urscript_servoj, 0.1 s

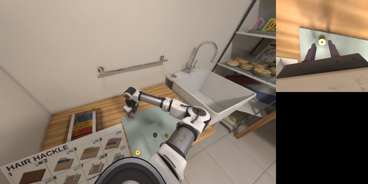R joints 64 84 -97 115 82 -86 16, 680 -45 810, 1 1 -100, 59 -81 0, 40. Torso joints 621. Base. Camera 253 -15 1420, 74 -14 -66, -18 -98 0
servoj([1.1167, 1.4747, -1.6922, 2.0083, 1.4313, -1.4940, 0.2726])
rq_move(162)
set_torso([0.621])
set_base([0.000, 0.000, 0.0000])

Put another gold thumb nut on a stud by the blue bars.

servoj([1.1161, 1.4678, -1.7009, 2.0054, 1.4212, -1.4891, 0.2732])
set_base([0.000, 0.000, 0.0001])
